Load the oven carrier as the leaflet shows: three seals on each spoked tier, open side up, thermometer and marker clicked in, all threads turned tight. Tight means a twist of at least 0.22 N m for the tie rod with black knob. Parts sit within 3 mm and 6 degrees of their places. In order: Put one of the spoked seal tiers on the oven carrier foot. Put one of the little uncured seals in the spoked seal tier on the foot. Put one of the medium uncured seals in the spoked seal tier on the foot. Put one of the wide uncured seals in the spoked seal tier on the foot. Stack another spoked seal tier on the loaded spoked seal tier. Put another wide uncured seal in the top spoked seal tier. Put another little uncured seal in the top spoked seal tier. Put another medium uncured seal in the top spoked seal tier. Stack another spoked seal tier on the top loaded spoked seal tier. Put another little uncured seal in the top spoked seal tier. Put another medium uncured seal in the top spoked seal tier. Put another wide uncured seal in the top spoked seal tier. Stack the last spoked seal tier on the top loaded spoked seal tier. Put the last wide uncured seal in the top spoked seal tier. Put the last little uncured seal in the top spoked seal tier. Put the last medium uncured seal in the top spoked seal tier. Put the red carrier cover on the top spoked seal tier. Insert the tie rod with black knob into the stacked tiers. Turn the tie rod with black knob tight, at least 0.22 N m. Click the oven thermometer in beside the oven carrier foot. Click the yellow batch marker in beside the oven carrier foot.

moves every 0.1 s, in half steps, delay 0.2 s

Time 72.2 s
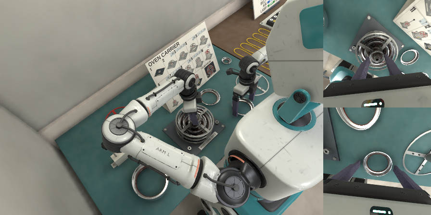C556 R590723391514598485574500567128e646626423 L525699364520598499505500600056e463618308

hold
hold
R500500500500500500460 L500502500501500498513
R500500500500500500460
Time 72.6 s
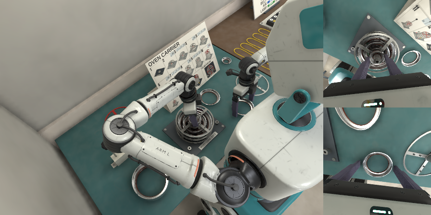C556 R590724391514598485574500567128e646627423 L524701364520598499505500600056e463620309

R500500500500500500460 L500502500500500500500
hold
R500500500500500500460
R500500500500500500490
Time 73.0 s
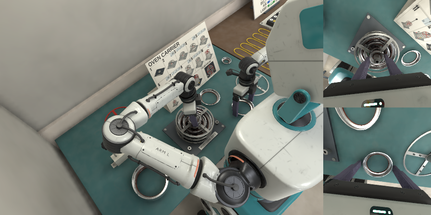C556 R590724391514598485574500567111e646627423 L524701364520598499505500600060e463620309

R500496500500500500490 L500496500
R496476500500502500490 L500474500
R487454495500506500500 L497450496
R471436487500512500500 L487438482500508500500e495472470
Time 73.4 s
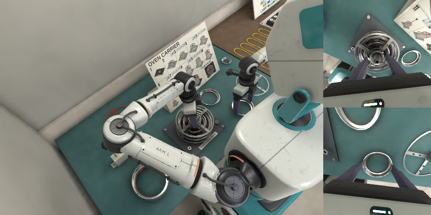C556 R590723391514598485575500567109e646627423 L524701364520598499505500600069e463620309

R452428479500520500500 L472442463499516497500e488480450
R436428475498526499500 L456466443499524493500e476506431
R427432470498528499500 L445496428498532492500e471522419
R424438469500528500500 L444514423496534491500
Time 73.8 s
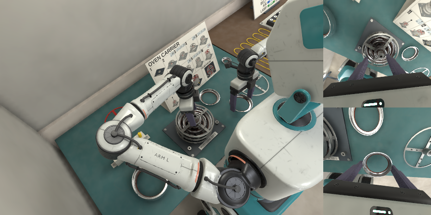C556 R582709388512598484582500557109e643621422 L520688359521598498514499599069e462615302

R424442469500528500500 L447518424496534491500
R420446467499530502500e435462486 L448518427495534493500
R417450465499530502500e433462480 L447518429494534494500
R415458464499530502500 L447518429494534494500
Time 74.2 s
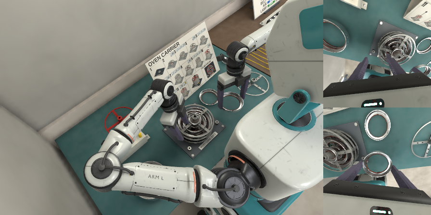C556 R566695381509598481592499538109e630613421 L508691342527596490538499592069e456622284

R411464464499530502500 L447518429495534493500
R409474463500528500500 L446520426494534494500
R407482462500528500500 L446524426494534494500
R409494463499526502500 L452536436496530495500
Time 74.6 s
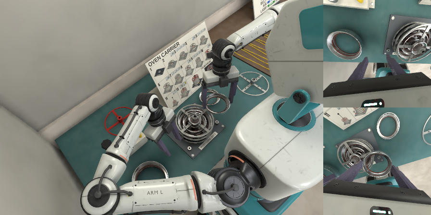C556 R547687373504598480599499516109e614606416 L497695327528594480560499580069e455628270

R414504466499524502500 L463544451495524497500
R434526474501518503500 L479544471496514500500e501510489
R460544486501510503500 L492536489e500502496
R482544495 L499520497
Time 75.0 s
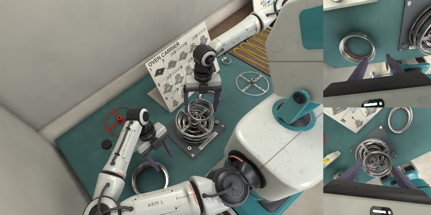C556 R527686365500598479600499497109e596604409 L488703314526592471575499566069e456633260

R496534498 L499506502
R502520501
L500500500
hold
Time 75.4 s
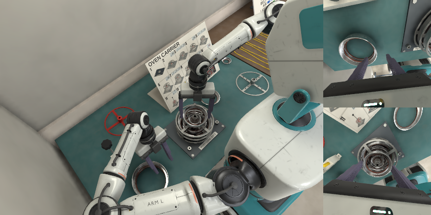C556 R524695363499598480600500494109e591608407 L487707313525592471576500566069e456633260

hold
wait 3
R500502500 L500516500500500500460
R500508500 L500532500500500500460
R498516499 L498538499500500500460
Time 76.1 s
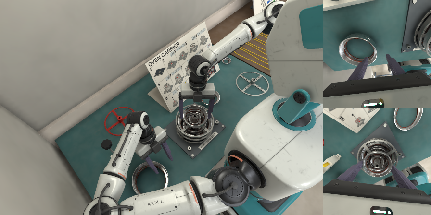C556 R524695364499598480600500495109e591608408 L487707313525592471575500566069e456633260

R501522498 L498536499
R500518500 L500530500
R500514500 L502522501500500500480
R500510500 L500512500
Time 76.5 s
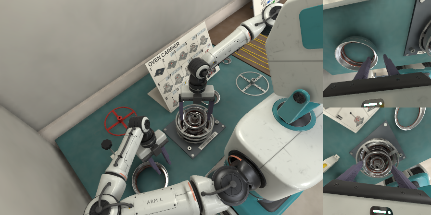C556 R524699363499598480600500495109e590610408 L487715313526592470575500566037e456636261

R500508500
R500504500
hold
hold
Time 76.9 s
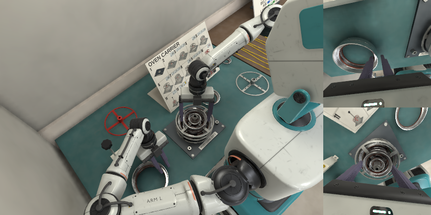C556 R524701363499598480600500495109e589611408 L487717313526592470575500566028e456636262

hold
hold
R500500500500500500512 L500500500500500500472
hold
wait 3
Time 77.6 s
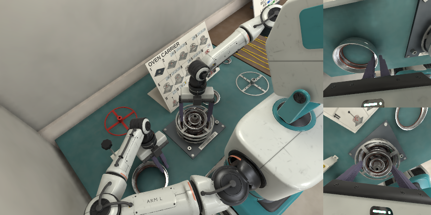C556 R524701363499598480600500495109e589611408 L487717313526592470576500566006e456636262

hold
R500486500 L502486501
R500460500 L504462502500502500500
R512442511 L516442513500508500500
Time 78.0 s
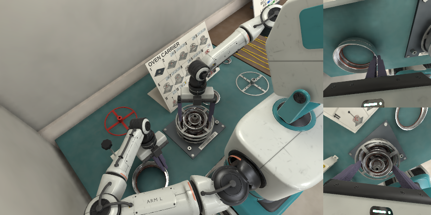C556 R524701363499598480600500495121e589611408 L487717313526592471575500566005e456636261

R535440528500496500500 L537430529499516502500
R560458545500494500500 L554428543497522501500e492460575
R579484560500492500500 L562434549497524501500
R586502564500490500500 L565440553500526500500
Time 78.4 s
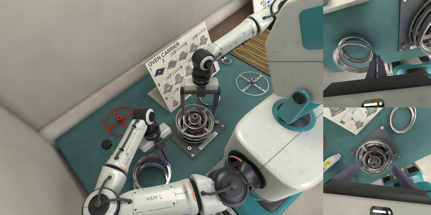C556 R529689367499598480600500496121e595606409 L492704317523592469581500559005e455633265

R588512565501490498500e590508532 L568446554501528498500
R587516567499490497500e589510525 L569450557500528500500
R587516567499490497500 L570456560500528500500
R588518565501490498500 L572462561500528500500
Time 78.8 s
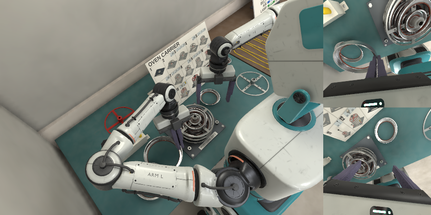C556 R547690381500598480600501503121e615606417 L507692329516592465591500541005e456624286

R587516567503490499500 L573468564500530500500
R587516567501490498500 L574476566500530500500
R585516566501490498500 L575486567500528500500e570484603
R586518564501490498500 L574496569500528500500e575490594
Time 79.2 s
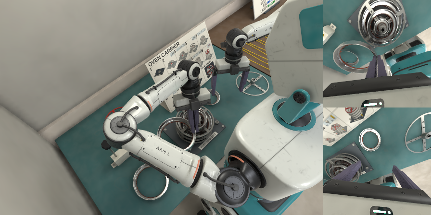C556 R566693396502598480599501511121e636611420 L523684343508592462598500520005e464618311

R588516565501490498500 L572506570502526501500e580502588
R587516567501490498500 L561522560502520501500e570512569
R584516567501490498500 L541542542502514501500e548520546
R585518566501490498500 L521550525e524524527
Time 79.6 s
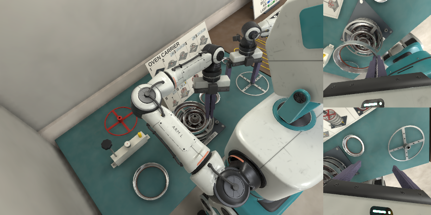C556 R585697410503598480598500519121e655618418 L539684357500592460600500499005e481617332

R584522563501490498500 L506544510503502499500e507522513
R578530557501492498500 L499530502e500514504
R566538551503494499500
R548542537503494499500
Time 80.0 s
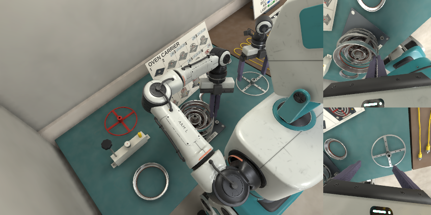C556 R604702424505598480597501526121e669624413 L543693362498592461600499494005e488622340

R525540520e508524498 L499498502499500502500
R507530508
R501514503
R500502500
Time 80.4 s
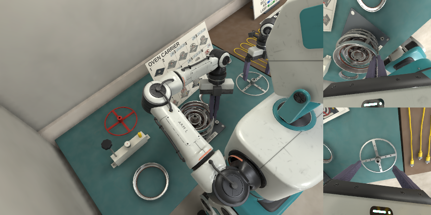C556 R613710431506598481596500529121e675630411 L543694362498592461600499494005e488622340

hold
hold
hold
R500514500500500500460 L498502499501500503500
R501528498498500499460 L496506498
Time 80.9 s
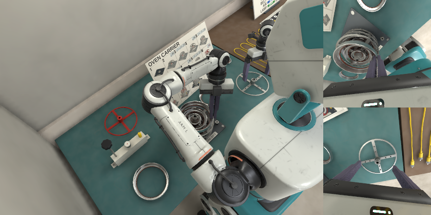C556 R613711431506598481596500529121e675631411 L543694362498592461600499494005e488623340

R501534498498500499460 L498514499
R500532500500500500460 L500520500
R498526499502500501460 L500520500
R500520500 L499514502
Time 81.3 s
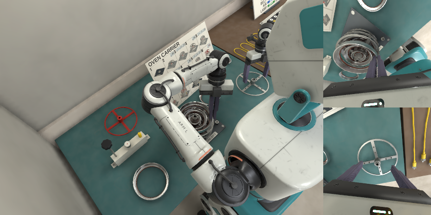C556 R613716431506598480596500529097e674632411 L543696362498592461600500494005e487623340

L500508500
L500506500
hold
hold
